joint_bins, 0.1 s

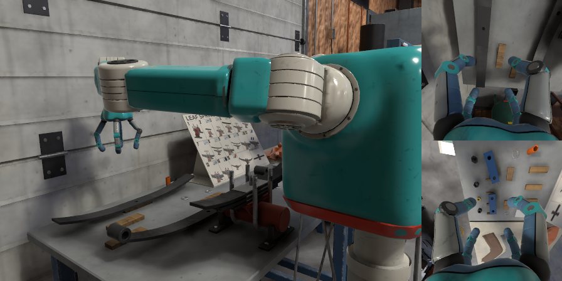R joints 78 93 -65 122 -75 89 -96, 370 -370 227, 0 1 -100, 80 -60 0, 73, tips 0 -43 123, 43 0 124, 0 43 123, -43 0 123. L joints 85 45 -62 56 -93 100 -93, 602 292 214, -1 0 -100, -50 -86 1, 76, tips 0 45 123, 45 0 123, 0 -45 123, -45 0 123. Torso joints 430. Base. Camera -239 703 381, 73 -66 -17, -67 -74 -3

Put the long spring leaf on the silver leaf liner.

128 128 128 128 128 128 128 148 128 128 128 128 128 128 128 128 128 128 128 128 128 128 128 128 128 128 128 154 128 128 128 128 128 128 128 128 128 128 128 128 128 131 128 128
